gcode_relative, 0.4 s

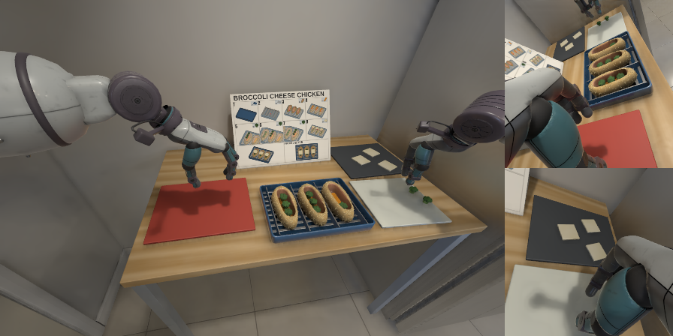R 628 -574 970, -10 7 -99, 87 -48 -12, 14, tips 22 34 154, 23 82 155, 9 54 93. L 639 35 1029, -1 1 -100, -29 96 1, 67, tips 22 -14 153, 30 -101 155, 6 -102 155. Base. Camera 232 -13 1368, 78 -11 -61, -14 -99 0

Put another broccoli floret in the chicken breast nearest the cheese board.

T1 G91 G1 X9.8 Y-61.3 Z-19.3 A-2.9 B-4.2 C-7.9 S13.5
T2 G91 G1 X0.0 Y0.0 Z0.0 A0.0 B0.0 C0.0 S67.6
